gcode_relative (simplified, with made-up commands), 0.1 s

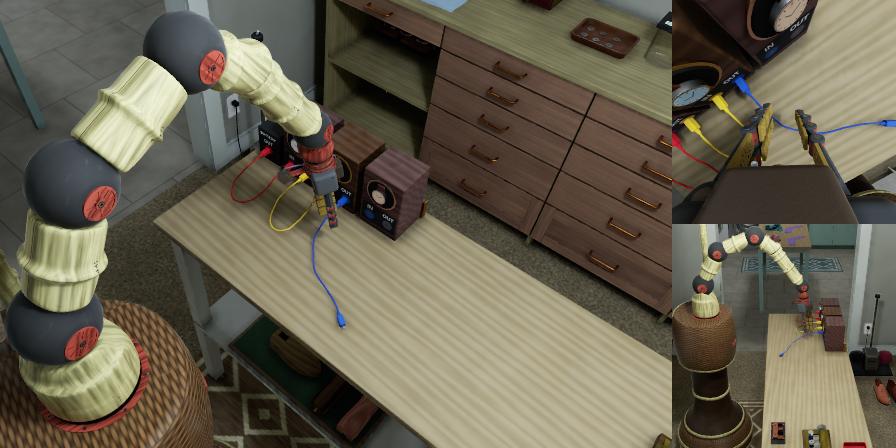R 621 180 94, 16 -5 -99, -29 -96 0, 37. Base. Camera 88 -568 1127, 39 52 -76, 83 -55 4

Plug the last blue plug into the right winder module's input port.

G91 G1 X-5.4 Y-9.4 Z-1.6 A0.1 B-0.3 C-4.1 S36.8
